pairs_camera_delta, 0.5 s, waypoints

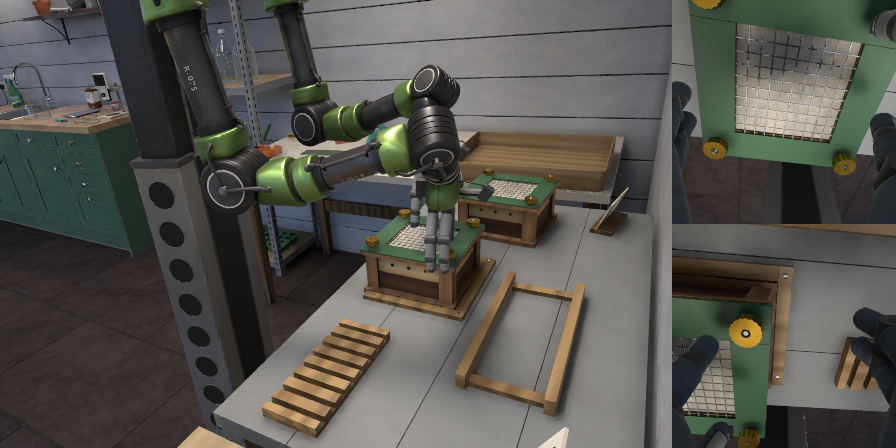R 196 45 888, 11 91 41, -36 42 -84, 99, tips 0 -59 146, 12 58 147, -12 58 147. L 189 -38 1010, 11 91 40, -48 40 -78, 126, tips 0 75 146, 12 -74 147, -12 -74 146. Base. Camera 565, -10 -91 -40

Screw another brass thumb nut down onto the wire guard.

R: position x=+0 y=+1 z=+1 rotation rx=-0.1 ry=+0.0 rz=+0.0 grip=+1 thumb thumb_x=+0 thumb_y=-1 thumb_z=+0 index index_x=+0 index_y=+0 index_z=+0 middle middle_x=+0 middle_y=+0 middle_z=+0 | L: position x=-6 y=+29 z=+7 rotation rx=+0.0 ry=+2.0 rz=+1.2 thumb thumb_x=+0 thumb_y=-1 thumb_z=+0 index index_x=+0 index_y=+0 index_z=+0 middle middle_x=+0 middle_y=-1 middle_z=+1 | base forward=+0 left=+0 turn_left=+0.0
